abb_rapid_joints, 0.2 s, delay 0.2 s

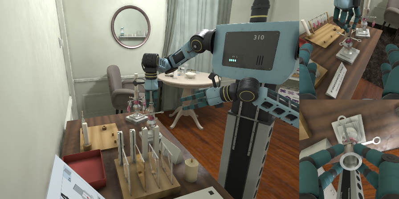R joints -23 56 17 133 61 -105 157, 314 -353 983, 0 0 -100, -64 -77 0, 13, tips 19 -15 128, 19 14 130, -19 20 131, -19 -17 130. L joints 8 23 -51 130 -131 52 -117, 285 -132 1054, 8 -92 -37, -100 -9 0, 112, tips 19 66 131, 19 -66 131, -19 -66 131, -19 66 131. Torso joints 799. Base. Camera 926 262 1306, -66 -68 -32, -71 70 0
T_ROB_R: MoveAbsJ [-23.0,55.7,17.3,133.5,60.5,-104.5,157.0], vmax, fine, tool0;
T_ROB_R: g_MoveTo 12.7;
T_ROB_R: Set_thumb [18.9,-14.6,128.4];
T_ROB_R: Set_index [18.6,14.2,129.9];
T_ROB_R: Set_middle [-18.6,20.1,130.7];
T_ROB_R: Set_ring [-18.6,-17.1,130.0];
T_ROB_L: MoveAbsJ [7.6,22.6,-51.4,130.0,-130.6,51.8,-116.5], vmax, fine, tool0;
T_ROB_L: g_MoveTo 111.7;
T_ROB_L: Set_thumb [18.6,66.1,131.1];
T_ROB_L: Set_index [18.6,-66.1,131.0];
T_ROB_L: Set_middle [-18.6,-66.1,131.0];
T_ROB_L: Set_ring [-18.6,66.1,131.0];
Set_torso [799.4];
Set_base [0.0,0.0,0.0];

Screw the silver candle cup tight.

T_ROB_R: MoveAbsJ [-27.0,62.6,18.7,133.4,64.9,-98.9,120.5], vmax, fine, tool0;
T_ROB_R: g_MoveTo 30.0;
T_ROB_R: Set_thumb [18.9,-21.7,130.5];
T_ROB_R: Set_index [18.6,23.1,131.2];
T_ROB_R: Set_middle [-18.6,24.9,130.7];
T_ROB_R: Set_ring [-18.6,-23.2,130.6];
T_ROB_L: MoveAbsJ [7.6,22.6,-51.4,130.1,-130.6,51.8,-116.5], vmax, fine, tool0;
T_ROB_L: Set_index [18.6,-66.2,131.0];
T_ROB_L: Set_middle [-18.6,-66.2,131.0];
